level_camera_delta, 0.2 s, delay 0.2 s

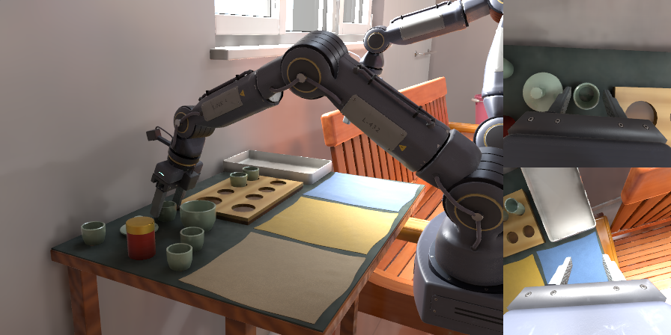R 291 228 1362, -19 97 17, 69 1 72, 58. L -193 380 1044, -34 92 21, 53 0 85, 60. Base. Camera 411, 0 27 96, 100 0 0

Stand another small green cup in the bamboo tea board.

R500500500 L500500500500500500495
